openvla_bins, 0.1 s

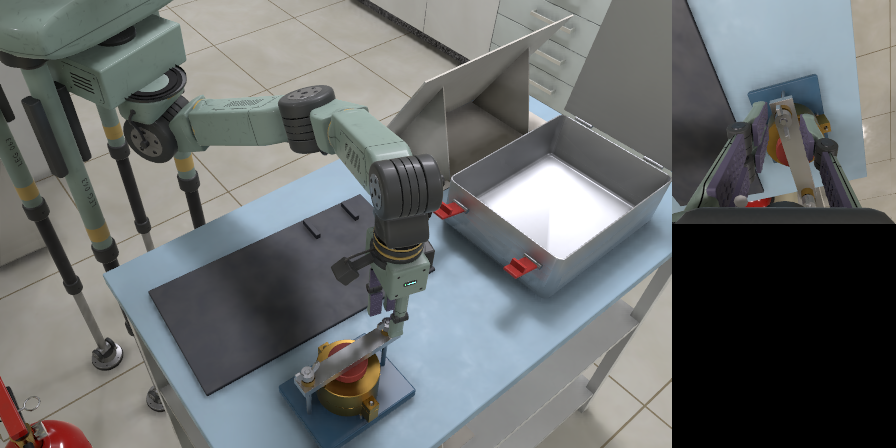R 76 129 861, -1 70 72, 35 67 -65, 33. Base. Camera 862, 1 -69 -72

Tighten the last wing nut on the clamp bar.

126 119 122 128 128 128 107 128 128 128
